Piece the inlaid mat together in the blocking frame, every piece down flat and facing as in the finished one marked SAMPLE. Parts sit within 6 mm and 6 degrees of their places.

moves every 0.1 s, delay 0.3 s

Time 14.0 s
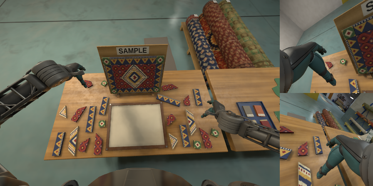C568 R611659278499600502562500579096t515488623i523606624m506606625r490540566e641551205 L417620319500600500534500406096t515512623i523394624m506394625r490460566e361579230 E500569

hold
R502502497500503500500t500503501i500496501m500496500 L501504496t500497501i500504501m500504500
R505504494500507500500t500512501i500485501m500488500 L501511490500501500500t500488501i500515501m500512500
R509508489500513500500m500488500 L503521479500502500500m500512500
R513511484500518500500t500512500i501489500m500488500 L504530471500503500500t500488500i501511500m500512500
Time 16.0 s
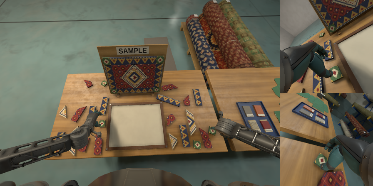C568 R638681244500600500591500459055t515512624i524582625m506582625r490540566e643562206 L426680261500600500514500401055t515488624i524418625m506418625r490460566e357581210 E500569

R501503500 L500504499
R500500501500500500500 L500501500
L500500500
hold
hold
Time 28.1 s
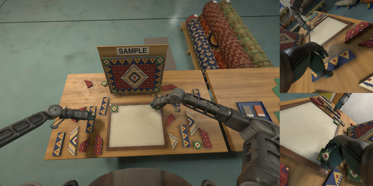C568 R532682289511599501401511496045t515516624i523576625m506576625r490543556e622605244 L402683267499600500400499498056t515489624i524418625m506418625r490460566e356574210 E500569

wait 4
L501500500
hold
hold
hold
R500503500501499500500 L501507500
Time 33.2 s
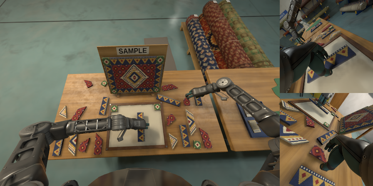C569 R606678308501600500400501498056t515511624i524582625m506582625r490540566e634593232 L507679254509600500400509497045t515484624i524424625m506424625r490458556e391621245 E500569

R523508506 L542505509501500499500e539512510
R515510504 L527506507
R509510502500500500500 L516507504
R504507501 L507505501500500499500
hold
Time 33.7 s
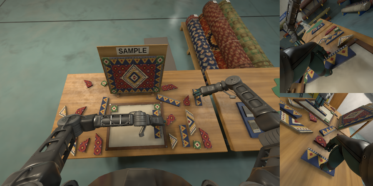C568 R620681312499600500400499499056t515511624i524582625m506582625r490540566e630596237 L533681259510599501401510497045t515484624i524424625m506424625r490458556e414629253 E500569

R500501500
hold
L500500500
hold
R500501500
R499507500499500500500 L501503500501499500500
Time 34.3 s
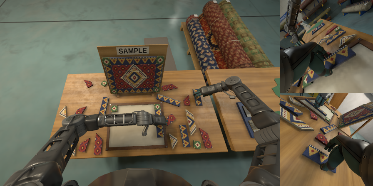C569 R621683312499600500400499499056t515511624i524582625m506582625r490540566e629597238 L535682259511599501401511497045t515484624i524424625m506424625r490458556e416630253 E500569

R499513499 L501506499502499500500
R499513499 L501509499
R500510500 L500510499
R500506501 L501508500
R500504500 L501505500
L501503501
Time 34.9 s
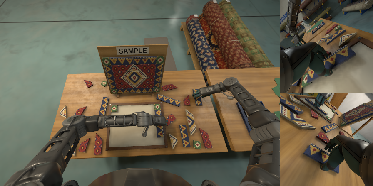C569 R621688312499600499400499499056t515511624i524582625m506582625r490540566e627600240 L535685259511599503401511496045t515484624i524424625m506424625r490458556e417631251 E500569

L501502502
hold
hold
hold
Rt500505500i500495500m500495500 L500500500t500492499i499504500m500504499
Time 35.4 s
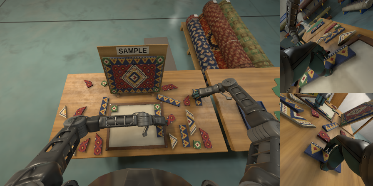C568 R621689312499600500400499499056t515511624i524582625m506582625r490540566e626601240 L535688260511599503401511496045t515484624i524424625m506424625r490458556e417631251 E500569

R500501501 Lt501500500i500501500m500501500
Rt500505500i500495500m500495500 Lt500502500i500498500m500498500
Rt500504500i500495500m500495500 L500499500t500504500i500496500m500496500
Ri500498500m500498500 L500493500t500503500i500495500m500495500
Rt501509499i500497499m500497499r500500498 L499487500i500497500r500500501
Rt501515498i499494499m500495498r500500497 L494484502500496500500r500501505
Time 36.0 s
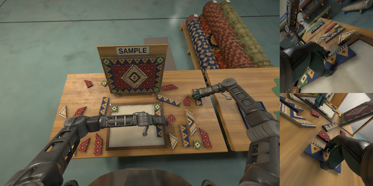C568 R621690312499600500400499499047t515515625i524576626m506576626r490540566e626601241 L535687260511599503401511496051t515487625i524421625m506421625r490458556e417631251 E500569

R500498500m500494498r500500497 L487484504500490500500r500502506
R500489499t501515498i499492499m500492498r500500497 L475487507499480501500r500502506
R499480499r500500497 L463491511499472501500t500499500r500501505
R495477499500503500500r500500497e513483488 L454496514500465502500
R486480498500506500500r500501497 L449499516500460502500r500500502
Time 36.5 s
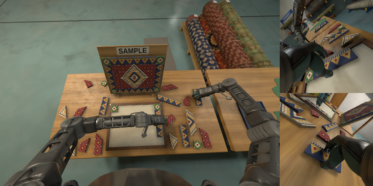C568 R621687312499600500400499499045t515516624i524576625m506576625r490540562e627600240 L528679262510599504404511476055t515489625i524419625m506419625r490460563e411632247 E500569

R472485494500511501500 L447500516499458502500r500500501e477507456
R459490490500516502500r500501497 L447501516499458501500e482504461
R448495488501520502500 L446501517499458501500
R443498488501522502500 L446501517499458501500
R440500487501523503500r500501499 L447501517499458502500
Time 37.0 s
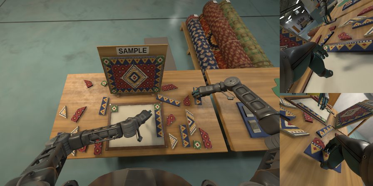C569 R610678310499600499401499514045t515516624i524576625m507576625r490541558e635592230 L504678270504600507437508422054t515488625i524419625m506419625r490460566e398636225 E500569

R442500488501523503500 L448500516499460501500e500503480
R450500489501520502500 L455500514499465501500e501502487
R457500491501517502500 L462501512499470501500e503502491
R461499492501515502500 L467501511499473500500
R463499492501514502500 L469501510499475500500
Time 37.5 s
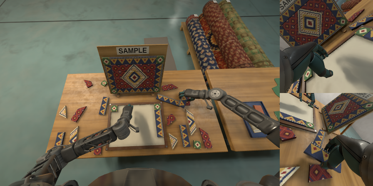C569 R581678303496600501415496552045t515516624i524576625m507576625r490543556e639587222 L476678278499600506504506400054t515488625i524419625m506419625r490460566e395637212 E500569

R464500492501513501500 L469500510499476501500
R466500493501513501500 L470500509499477500500
R464500493501514501500e493526496 L469500510499476500500
R458501491501516501500e488537495 L463500512499472500500
R452501489501519501500e482545496 L458500513499468500500
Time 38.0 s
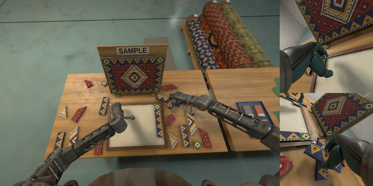C568 R560678299495600504432494573045t515516624i524576625m507576625r490543556e637590223 L458678284498600503552504415054t515488625i524419625m506419625r490460566e397639208 E500569

R447500490502521501500 L453501514499464499500
R443500489502523501500 L450503516499461499500e514506506
R440501488503524501500 L453505514500464499500e513505508
R439502487503524500500 L461506512500471500500
R446504488502521500500 L473509508500479500500
